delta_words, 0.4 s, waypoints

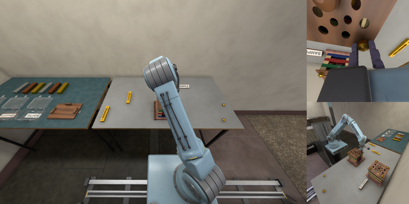R 61 551 590, -1 100 -1, -90 -1 -44, 24. Base. Camera 713, 0 75 66, 100 0 0

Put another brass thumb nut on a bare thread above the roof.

R right 1 near 9 cw 43 close 9 B500500500
